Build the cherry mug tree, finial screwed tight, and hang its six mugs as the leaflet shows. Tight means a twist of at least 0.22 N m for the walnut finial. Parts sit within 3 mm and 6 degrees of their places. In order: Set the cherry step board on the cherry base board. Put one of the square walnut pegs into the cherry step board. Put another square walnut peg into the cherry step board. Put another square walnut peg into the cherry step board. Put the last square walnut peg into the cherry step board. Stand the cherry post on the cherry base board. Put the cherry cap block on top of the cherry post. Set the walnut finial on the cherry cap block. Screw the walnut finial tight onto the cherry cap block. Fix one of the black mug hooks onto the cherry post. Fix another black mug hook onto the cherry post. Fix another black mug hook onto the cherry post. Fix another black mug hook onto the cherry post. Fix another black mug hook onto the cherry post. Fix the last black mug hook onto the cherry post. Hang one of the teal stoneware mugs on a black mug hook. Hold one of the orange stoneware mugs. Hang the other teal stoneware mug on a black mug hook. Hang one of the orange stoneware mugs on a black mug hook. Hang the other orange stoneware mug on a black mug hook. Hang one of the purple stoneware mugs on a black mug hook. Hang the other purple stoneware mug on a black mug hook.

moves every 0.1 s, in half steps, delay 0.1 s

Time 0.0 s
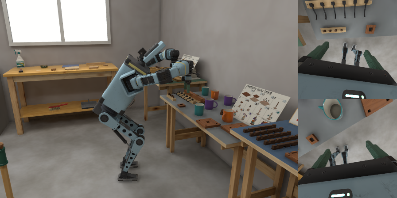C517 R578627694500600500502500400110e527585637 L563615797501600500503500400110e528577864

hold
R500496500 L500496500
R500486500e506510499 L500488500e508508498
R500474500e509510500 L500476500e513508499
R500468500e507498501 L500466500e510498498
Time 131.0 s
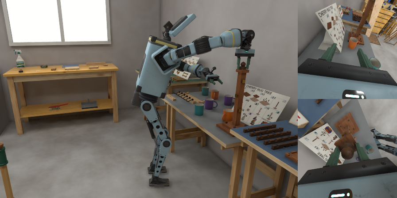C517 R659569624500600500401500484050e585531610 L657621738530531410405500469066e586599841

R500500500502382499500e502506499
R500500500500382500500
R500500500500384500500
R500500500502388499500e500502500
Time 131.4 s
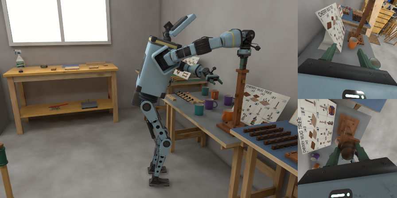C517 R659569625499600500452500412050e585532610 L657621738530531410405500469066e586599841

R500502500502388499500
R500498500499388498500
R499502498499388498500
R500500500500388500500e501502497
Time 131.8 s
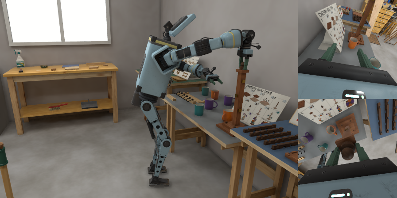C517 R659569625500600500534500406050e585534609 L657621738530531410405500469066e586599841

R500500500500388500500
R501498502502388499500
R500502500500388500500e499502498
R502502499499388498500
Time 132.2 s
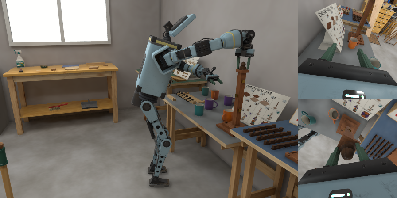C517 R659569625499600501593501464050e586534609 L657621738530531410405500469066e586599841

R500498500501388497500
R500498500502388499500e500500500
R500502500500388500500
R500500500499386498500
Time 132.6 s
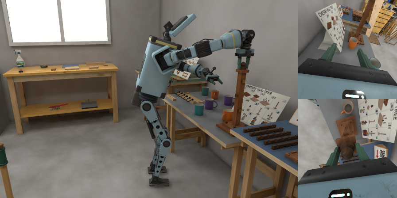C517 R659569625500600501588500547050e586535609 L657621738530531410405501469066e586598841

R500502500500408500460
R500500500500454500460
R500500500500488500460
R500500500500500500490
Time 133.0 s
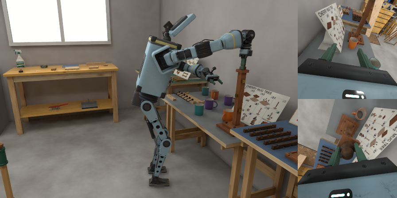C517 R659569625499600500553500585041e586536609 L657621738530531410405500469066e586598841

R500500500500522500490
R500500500500566500490e497494499
R500500500500600500500
R500500500498612501500e498492501
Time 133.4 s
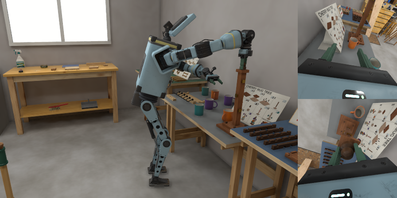C517 R659569624500600501578500563040e586536609 L657621738530531410405500469066e586599841

R500500500498612501500
R500500500501612502500
R500500500501612502500e498494501
R500500500499612503500
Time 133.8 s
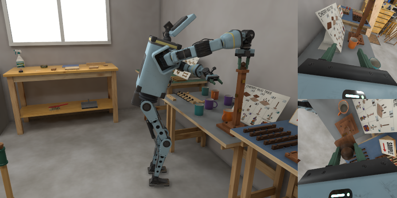C517 R659569624500600501599500483040e585534609 L657621738530531410405500469066e586599841

R500500500499612503500
R500500500501614502500e500494500
R498500501501614502500
R499500503501612502500
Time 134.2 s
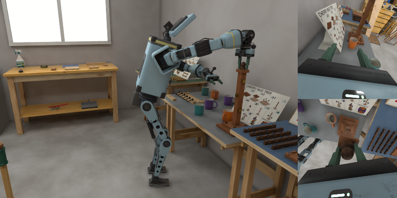C517 R659569624500600500551500414040e585533609 L657621738530531410405500469066e586599841

R501500502501612502500e501494502
R500500500501612502500
R500500500500612500500e498490501
R500500500500614500500
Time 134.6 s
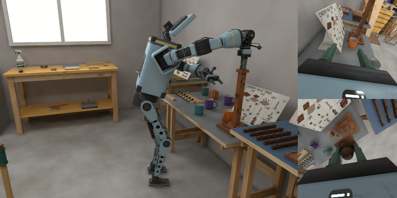C517 R659569624499600500470500405040e585532610 L657621738530531410405500469066e586598841

R500500500500612500500
R500500500500614500500e498492501 Le501502502
R500500500500616500500
R500500500501618502500
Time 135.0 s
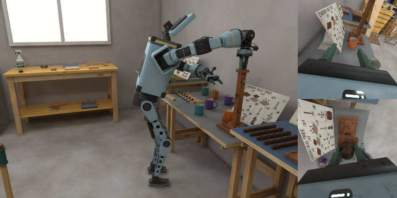C517 R659569624500600500408500462040e585531610 L657621737530531410405500469066e586598841

R500502500501618502500e497492504
R498502501499618503500
R498502501499618503500
R500502500498586501500
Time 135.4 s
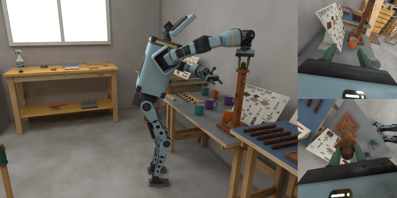C517 R659569625500600500412500548040e584530610 L657622738530531410405500469066e586599841

R500500500501538502500e499494503
hold
R500500500500502500500
hold
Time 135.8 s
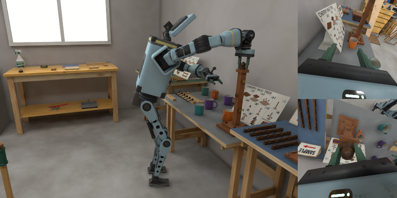C517 R659569624500600500429500571040e584529610 L657621738530531410405501469066e586599841

R500500500500500500510
hold
hold
hold
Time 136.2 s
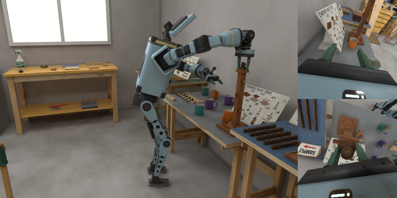C517 R659569624500600500429500571050e584529610 L657621738530531410405500469066e586599841

hold
R500500500500468500500
R500500500500420500500
R500502500502392499500e502504499
R500502500502384499500
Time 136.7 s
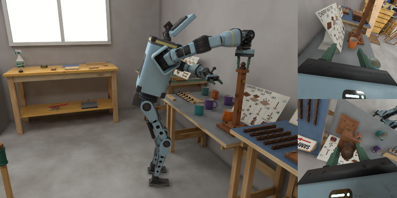C517 R659569625500600500408500538050e584530610 L657621738530531410405500469066e586599841

R500498500500382500500
R500500500500382500500e500504500
R500500500502382499500
R500500500501382497500
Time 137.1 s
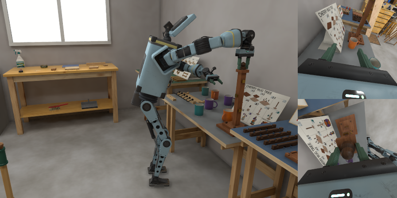C517 R659569625499600500412500452050e585531610 L657621738530531410405501469066e586599841

R500502500499384498500e501508497
R500500500500386500500
R500500500500386500500e503502501
R500502500500388500500
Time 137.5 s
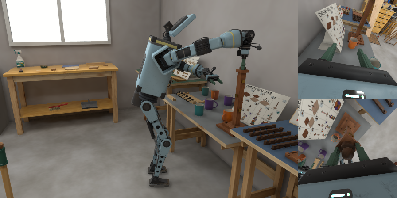C517 R659569625500600500481500402050e585533610 L657621738530531410405500469066e586599841

R500498500502388499500
R499500498500388500500e502504499
R501500497499388498500
R500498500501388497500
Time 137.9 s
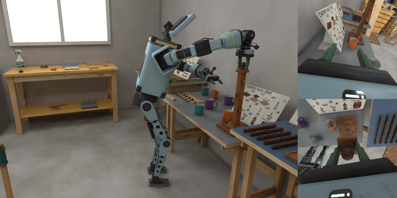C517 R659569624499600500562500421050e585534609 L657621738530531410405500469066e586598841

R500502500500388500500e499502498
R500500500500388500500
R501498502500388500500
R500498500500388500500e500502500
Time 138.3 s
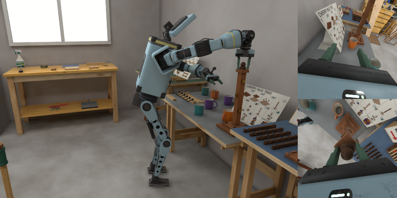C517 R659569624500600501600501495050e586535609 L657621738530531410405500469066e586599841

R500502500500388500500
R500500500501388497500
R500500500502392499460e499504498
R500500500500430500460
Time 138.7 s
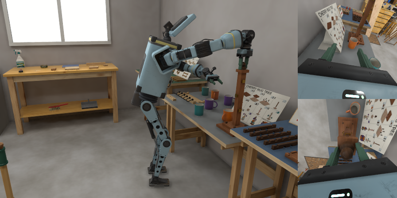C517 R659569624500600501570500572050e586536609 L657621738530531410405500469066e586599841

R501500502500474500460
R500500500500496500490
R500500500500506500490
R500500500500544500490
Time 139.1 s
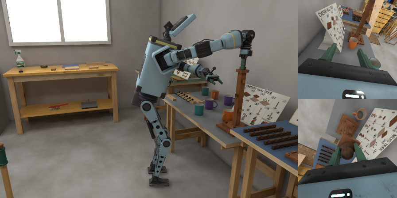C517 R659569625499600500553500585040e586536609 L657621738530531410405500469066e586599841

R500500500500588500500e497494499
R500500500500608500500
R500500500498612501500
R500500500498612501500e501492502
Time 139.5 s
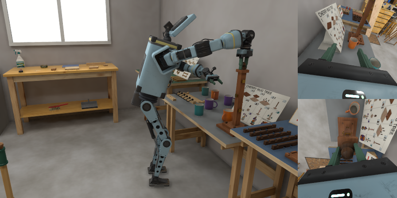C517 R659569624500600501594500535040e586535609 L657621738530531410405500469066e586599841

R500500500501612502500
R500500500501612502500
R500500500499612503500e501494502
R498500501499612503500
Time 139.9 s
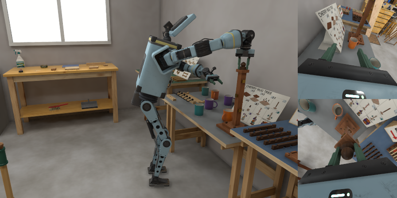C517 R659569624500600500588500453040e585534609 L657621738530531410405500469066e586599841

R498500501501612502500
R500500500501612502500e500494500
R500500500501612502500
R501500502501614502500e501494502
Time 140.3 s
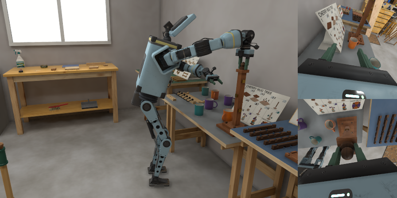C517 R659569624500600500522500403040e585533609 L657621738530531410405501469066e586598841

R500500500501614502500
R500500500500612500500e497492499
R498500501500612500500
R500500500500612500500e496492502 Le500500500
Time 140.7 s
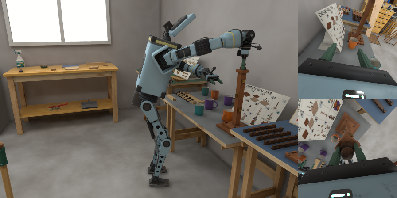C517 R659569624500600500441500419040e585532610 L657621738530531410405500469066e586598841

R500500500501614502500
R500500500501618502500
R500502500500618500500e499492503
R500502500498618501500
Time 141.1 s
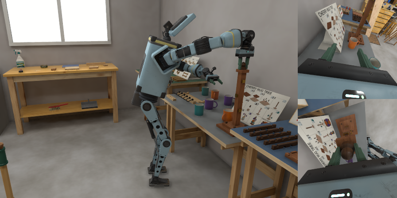C517 R659569624500600501400500494040e584530610 L657621738530531410405500469066e586598841

R500502500499620503500
R500500500500610500500e499488503
R500500500501566502500
hold
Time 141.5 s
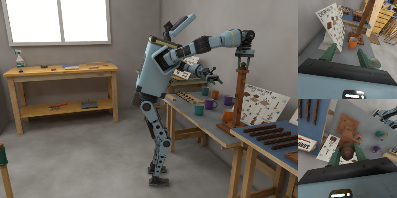C517 R659570624500600500427500568041e584529610 L657621738530531410405501469066e586598841

hold
hold
R498500501500500500514
hold
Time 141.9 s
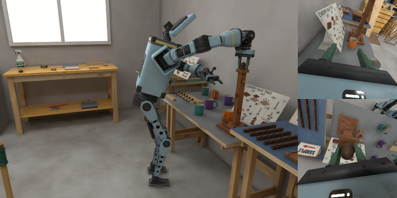C517 R659570625500600501429500570041e584529610 L657621738530531410405500469066e586599841

R500500500
hold
hold
hold
R500500500500452500500
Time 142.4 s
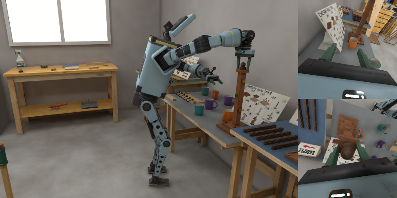C517 R659570625500600501429499570055e584529610 L657621738530531410405500469066e586599841

R500500500500402500500
R499500498500384500500e499506498
R500500500502382499500
R500498500502382499500
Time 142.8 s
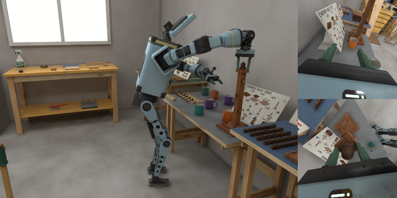C517 R659569625499600501400499497055e585530610 L657621738530531410405501469066e586598841

R500500500499390498460e502504499
R502500499499432498460
R500500500500476500460
R500500500500496500490
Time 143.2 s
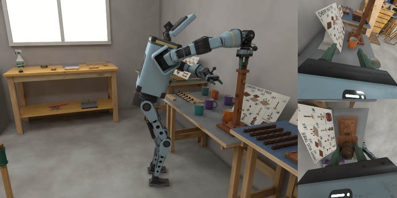C517 R659569625500600500415500447040e585531610 L657621738530531410405500469066e586599841

R500500500500508500490
R500500500501550502490
R500500500501596502500
R500500500500616500490e494490501
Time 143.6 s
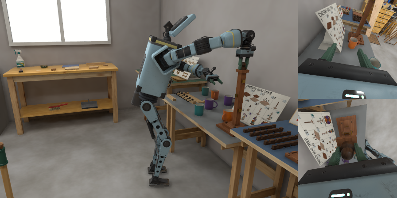C517 R659569625499600501402500480042e585531610 L657621738530531410405500469066e586599841

R500500500498620501490
R498500501499620503490
R500500500500612500500
R500502500500570500500e496490502
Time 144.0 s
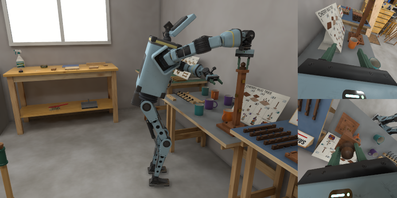C517 R659569625500600500422500562041e584530610 L657621738530531410405500469066e586599841

R500500500501526502500
hold
hold
hold
hold
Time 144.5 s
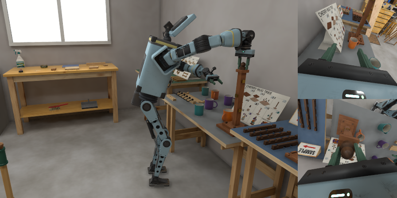C517 R659569625500600501429499571041e584529611 L657621738530531410405500469066e586599841

R498500501500500500514
hold
R500500500
hold
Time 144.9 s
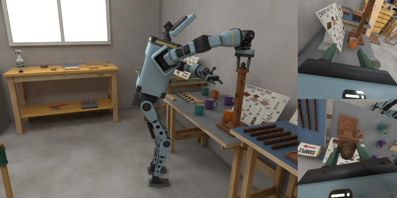C517 R659569625500600501429500571055e584529610 L657621738530531410405500469066e586599841

hold
hold
R500500500500450500500
R500500500500400500500
R499502498500384500500
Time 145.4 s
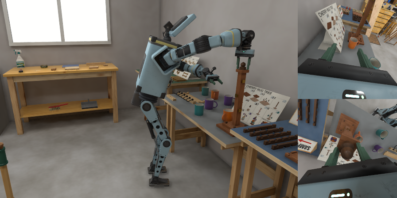C517 R659569625499600501408499540055e584530610 L657621738530531410405500469066e586599841

R500500500499382498500e501506497
R500500500502382499500
R500500500502382499500e503500501
R501502497500384500500
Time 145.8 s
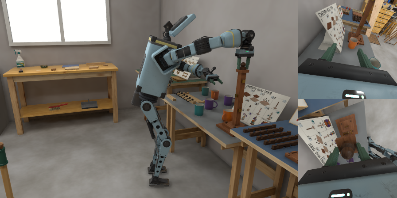C517 R659570625499600501411500454055e585531610 L657621738530531410405500469066e586599841

R500498500499386498500
R500500500502388499500
R500500500502388499500e503504501
R500502500500388500500
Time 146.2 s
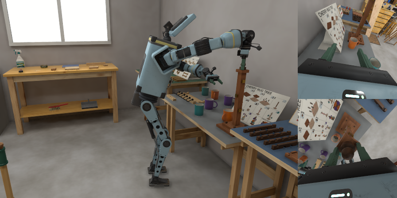C517 R659570624499600501477501403055e585533609 L657621738530531410405500469066e586599841

R500498500499388498500
R500500500499388498500e501502497
R500500500500388500500
R500500500500388500500
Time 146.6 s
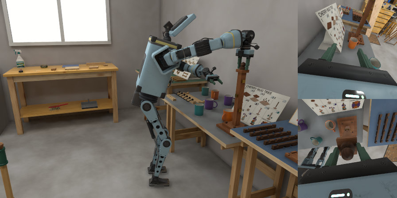C517 R659569625500600500559500419055e585534609 L657621738530531410405501469066e586598841

R500502500500388500500e502504499
R500500500502388499500
R500498500502388499500
R500500500500388500500e500502500
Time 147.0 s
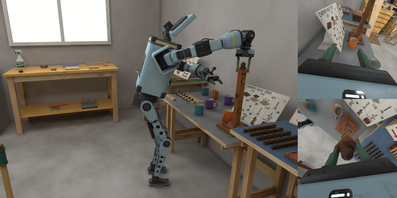C517 R659570625499600501600501491055e586535609 L657621738530531410405500469066e586599841

R500500500499388498500
R500498500501388497500
R500500500502388499500e502504499
R500500500500402500460
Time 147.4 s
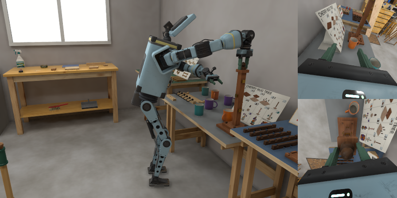C517 R659570625500600501572500569055e586536609 L657621738530531410405500469066e586599841

R500500500499444498460
R500500500500482500460
R500500500500498500490
R500500500500514500490
